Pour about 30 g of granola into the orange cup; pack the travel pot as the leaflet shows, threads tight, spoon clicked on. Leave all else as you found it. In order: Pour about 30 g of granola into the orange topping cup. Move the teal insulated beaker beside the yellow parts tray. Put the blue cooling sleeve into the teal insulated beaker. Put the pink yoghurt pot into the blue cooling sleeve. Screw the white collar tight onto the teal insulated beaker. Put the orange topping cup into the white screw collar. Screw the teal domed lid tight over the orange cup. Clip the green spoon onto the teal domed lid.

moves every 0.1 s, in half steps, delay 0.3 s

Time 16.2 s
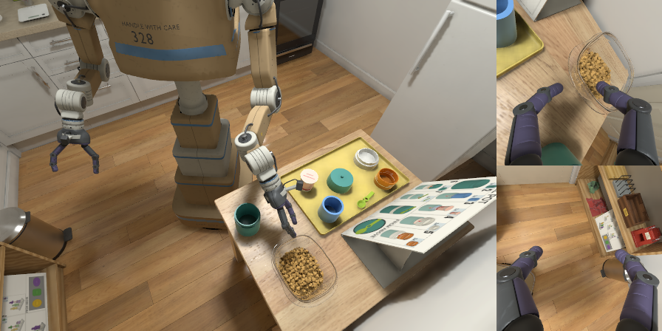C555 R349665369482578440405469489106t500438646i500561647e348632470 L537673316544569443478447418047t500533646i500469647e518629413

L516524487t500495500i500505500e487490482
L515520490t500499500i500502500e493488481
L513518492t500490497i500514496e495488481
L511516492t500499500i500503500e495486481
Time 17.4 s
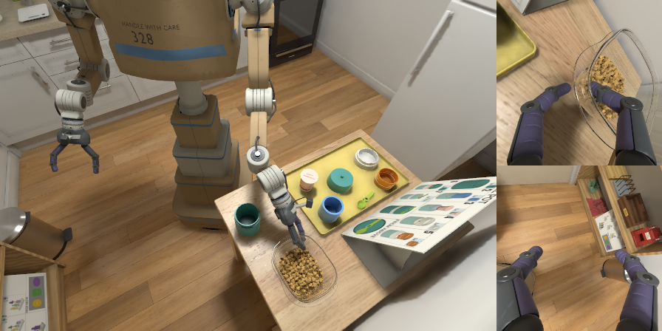C555 R349665369482578440405469489106t500438646i500561647e348632470 L544686309544569443477447418024t500521646i500480647e512625406

Lt500495500i500506500
Lt500495500i500506500
Lt500495500i500506500
Lt500495500i500501500
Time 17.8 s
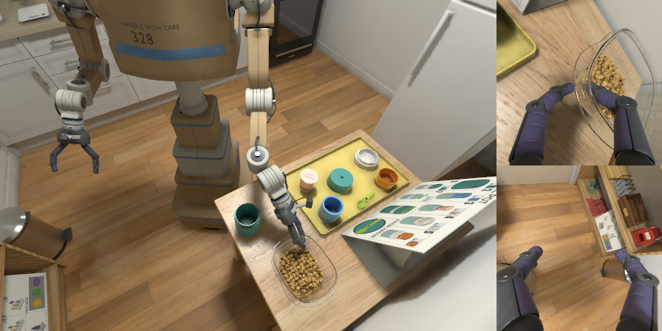C555 R349665369482578440405469489106t500438646i500561647e348632470 L544686309544569443477447418011t500514646i500487647e512625406

Li500503499
Lt500488493i500520489
Lt500477485i500537475
Lt500469477i500546462
Lt500470479i500544464
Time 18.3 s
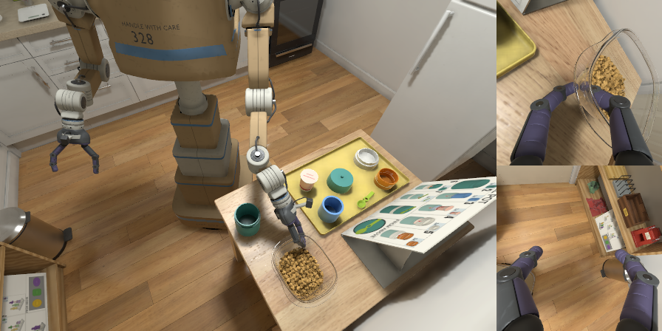C555 R349665369482578440405469489106t500438646i500561647e348632470 L544686309544569443477447418001t500508647i500491648e512625406

Lt500471480
hold
hold
hold
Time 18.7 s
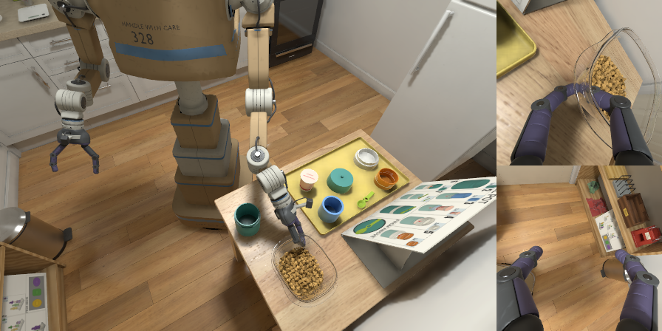C555 R349665369482578440405469489106t500438646i500561647e348632470 L544686309544570443477447418000t500506645i500493646e512625405

hold
L501494504
hold
L500494502
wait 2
L505472507500502500500
L510444513504502497500
L521418521509502493500
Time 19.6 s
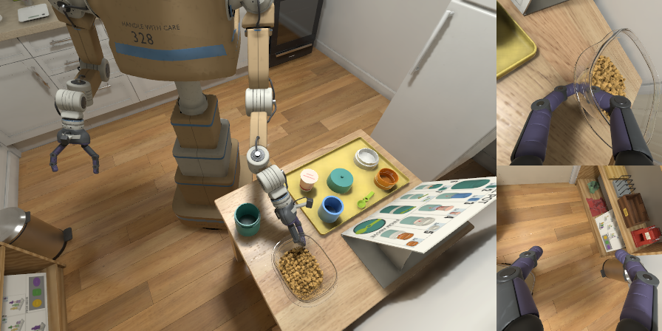C555 R349665369482578440405469489106t500438646i500561647e348632470 L545686310544570443477448418000t500506645i500493646e512625406

L531404528511504492500
L542402538511504492500e549500513
L552414547511504492500e565496512
L561426557513504492500e575494515
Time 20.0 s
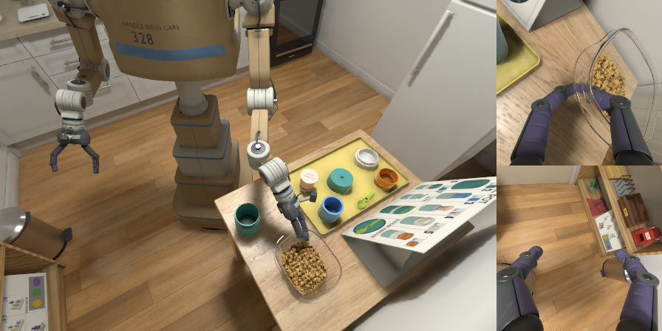C555 R349665369482578440405469489106t500438646i500561647e348632470 L547676312545571445475451416000t500506645i500493646e514627409

L569436564513504492500e584490519
L573444566513504494500e589484527
L575448569513504494500e588478531
L578452571513504492500e577478537
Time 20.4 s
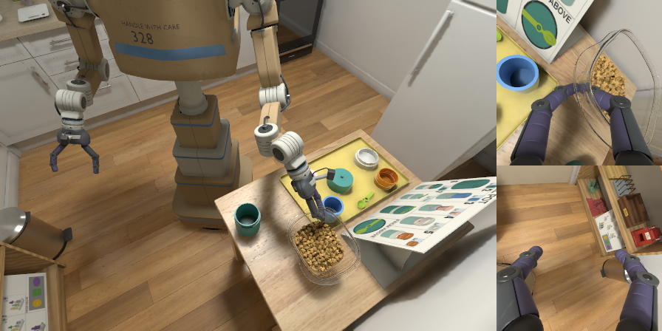C555 R349665369482578440405469489106t500438646i500561647e348631470 L557658322547573450469461413000t500506645i500493646e527627412

L578458573515504492500e563482543
L580464573515502494500
L580468575513502494500
L581472577513504494500
